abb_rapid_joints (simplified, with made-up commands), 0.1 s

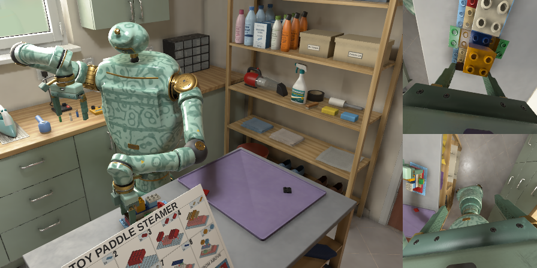R joints 130 27 -96 104 -96 113 -141, 403 -84 341, 0 0 -100, 0 -100 0, 110. L joints 61 28 -53 82 101 -126 -129, 540 204 45, 0 0 -100, 56 83 0, 63. Torso joints 337. Base. Camera 1313 772 838, -83 -31 -45, -35 94 -1
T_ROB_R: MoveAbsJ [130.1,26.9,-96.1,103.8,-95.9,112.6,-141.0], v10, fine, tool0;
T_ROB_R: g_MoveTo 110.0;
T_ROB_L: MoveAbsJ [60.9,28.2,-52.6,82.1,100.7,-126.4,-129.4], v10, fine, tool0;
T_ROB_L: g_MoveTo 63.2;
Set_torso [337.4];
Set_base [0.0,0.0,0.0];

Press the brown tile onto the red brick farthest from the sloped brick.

T_ROB_L: MoveAbsJ [60.9,28.2,-52.6,82.1,100.7,-126.5,-129.3], v10, fine, tool0;
T_ROB_L: g_MoveTo 52.6;
Set_base [-0.1,0.0,0.0];
